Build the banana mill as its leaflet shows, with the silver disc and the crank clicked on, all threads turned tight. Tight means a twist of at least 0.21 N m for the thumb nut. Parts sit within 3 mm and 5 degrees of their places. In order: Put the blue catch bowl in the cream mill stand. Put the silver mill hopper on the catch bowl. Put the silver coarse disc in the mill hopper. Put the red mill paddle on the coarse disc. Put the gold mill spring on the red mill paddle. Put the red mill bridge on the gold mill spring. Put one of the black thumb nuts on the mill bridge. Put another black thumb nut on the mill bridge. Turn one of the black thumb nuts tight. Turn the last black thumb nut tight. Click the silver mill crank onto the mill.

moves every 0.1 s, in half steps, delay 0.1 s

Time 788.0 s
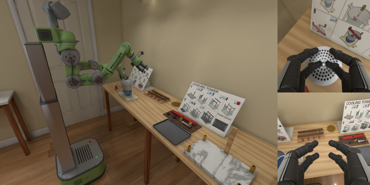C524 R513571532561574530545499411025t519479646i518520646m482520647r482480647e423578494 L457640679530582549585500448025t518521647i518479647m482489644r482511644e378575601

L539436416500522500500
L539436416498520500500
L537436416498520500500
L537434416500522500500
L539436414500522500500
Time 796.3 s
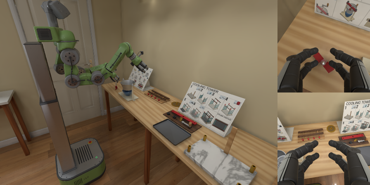C524 R513570532561574530545500411025t519479646i518520646m482520647r482480647e422577494 L430640658533583545580500440024t518521646i518481646m482481646r482519646e351587580

L500528500t500488496i500517494m500516494r500484494
L498520498t500500501i500497501m500498501r500502501
L498510498i500493502
Lm500490504r500510504
Lm500495501r500505501
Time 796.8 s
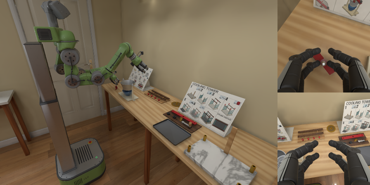C524 R513570532561574530545500411025t519479646i518520646m482520647r482480647e422577494 L431646658534583545580500440020t518519647i518483646m482482646r482518646e351590580

Lm500498500r500501500
Lm500510500r500490500
Lm500518493r500482493
Lm500518493r500482493
Lm500518492r500482492
Lm500517491r500483491
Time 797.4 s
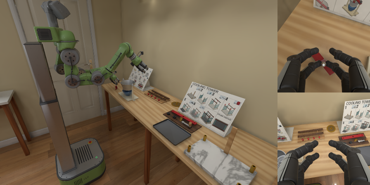C524 R513570532561574530545500411025t519479646i518520646m482520647r482480647e422577494 L431646658534583545580500440025t518521647i518480646m482488645r482512644e351590580

Lr500483491
Lm500517491
hold
hold
hold
L500476498
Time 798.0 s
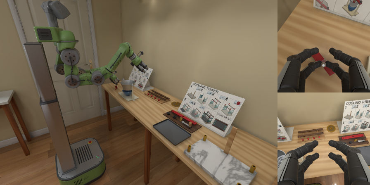C524 R513570532561574530545500411025t519479646i518520646m482520647r482480647e422577494 L431646658534583545580500440025t518521647i518480646m482489644r482511644e351590580

L501452496
L507430486500502500500
L513420475500506500500
L523416464500508500500
L531416455498508500500
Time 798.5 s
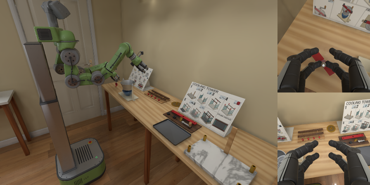C524 R513570532561574530545499411025t519479646i518520646m482520647r482480647e422577494 L432633656535583544579500438025t518521647i518480646m482489644r482511644e351586579

L534416450498508500500
L536414447500510500500
L534416448500510500500
L534416448500510500500
L539424445500512500500
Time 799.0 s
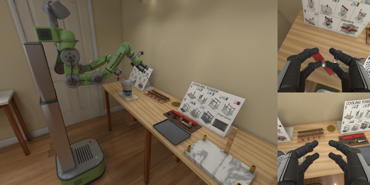C524 R513571532561574530545500411025t519479646i518520646m482520647r482480647e422577494 L442610642538583541573500432025t518521647i518480646m482489644r482511644e354579578

L544434438498512500500
L551450430498512500500
L555466423500514500500
L558488418500516500500
L558506418500514498500
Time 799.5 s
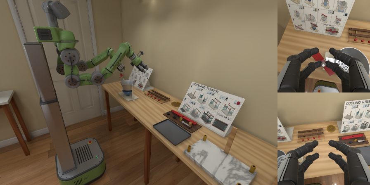C524 R513571532561574530545499411025t519479646i518520646m482520647r482480647e422577494 L455595625542583537565501424025t518521647i518480646m482489644r482511644e362572576

L559518420500514498500
L557524422498514498500
L548536435498512498500
L533550452500510500500
L515556474
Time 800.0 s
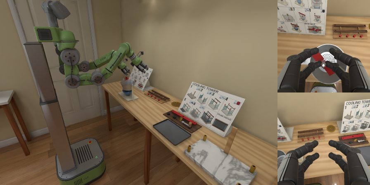C524 R513571531561574530545500411025t519479646i518520646m482520647r482480647e422577494 L472600604547583531555500416025t518521647i518480646m482489644r482511644e370573571

L503548493500502498500
L496532501
L497516503
L496506501
hold
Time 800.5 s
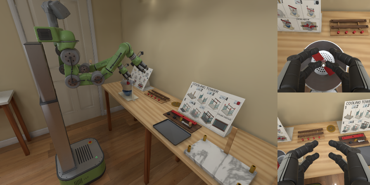C524 R513570532561574530545500411025t519479646i518520646m482520647r482480647e422577494 L474611600547583530553500415025t518521647i518480646m482489644r482511644e370577570

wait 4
L496498501
hold
L496498501
hold
hold
hold
L498502502
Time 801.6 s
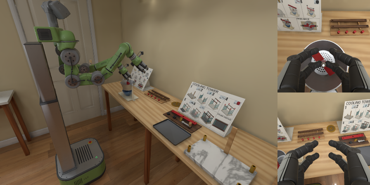C524 R513571531561574530545500411025t519479646i518520646m482520647r482480647e422577494 L474612601547583530553500415025t518521647i518480646m482489644r482511644e370578570

L498506502
L498508502502498500500
L498510502502498502500
L498510500
L498508500
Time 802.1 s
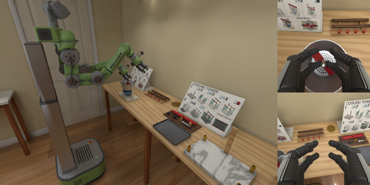C524 R513571531561574530545500411025t519479646i518520646m482520647r482480647e422577494 L474614601547583531554501416025t518521647i518480646m482489644r482511644e370578570

L498508498
L496508499
L496510501
L498510500
L498508500
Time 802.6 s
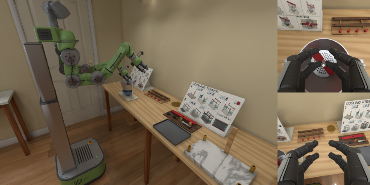C524 R513571531561574530545500411025t519479646i518520646m482520647r482480647e422577494 L474617601546583531554501416025t518521647i518480646m482489644r482511644e370579570

L498508498
L496510501
L496508501
L498508500
L498508498
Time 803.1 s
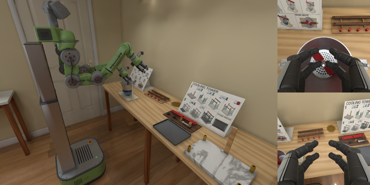C524 R513571531561574530545500411025t519479646i518520646m482520647r482480647e422577494 L474619601546583531554501416025t518521647i518480646m482489644r482511644e369581570

L498508498
L496508501
L496504501
hold
hold
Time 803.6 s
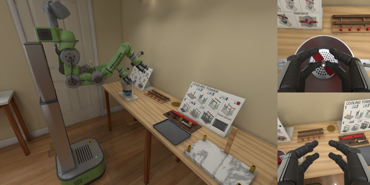C524 R513571531561574530545500411025t519479646i518520646m482520647r482480647e422577494 L474622601546583531554501416025t518521647i518480646m482489644r482511644e369582570

Lm500509496r500491496
Lm500501500r500499500
L498496500t500501500i500499500m500499500r500501500
Lt500502500i500498500m500499500r500501500
L498496500t500503500i500497500m500498500r500502500
L498492500t500504500i500496500m500498500r500502500
L498476498i500498500m500497500r500503500
L496456499t500501500m500494501r500506501
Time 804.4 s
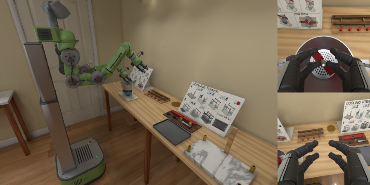C524 R513571531561574530545500411025t519479646i518520646m482520647r482480647e422577494 L474621601547583531554501416030t518524647i518477646m482486645r482514644e369581570

L498438500m500493501r500507501
L498430500m500494501r500507501
L498438500m500495501r500505501
L498454500r500503501
L496476501t500499500
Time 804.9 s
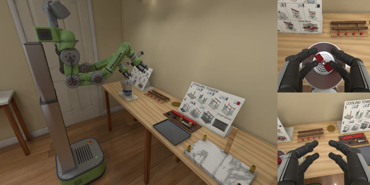C524 R513571531561574530545500411025t519479646i518520646m482520647r482480647e422577494 L474606601547583531554501416033t518525647i518476646m482478646r482522645e371575570

Lr500501501
hold
hold
B501499500
B502494500
B504487500
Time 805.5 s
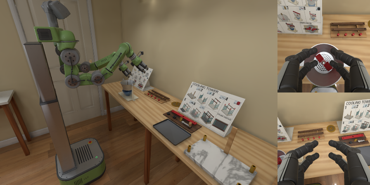C524 R513570531561574530545500411025t519479646i518520646m482520647r482480647e422577494 L474603601547583531554501416032t518524647i518476646m482477646r482524647e372574570

B506480500
L505500493500500500500 B508473500
B510467500
B511461500
B513456500
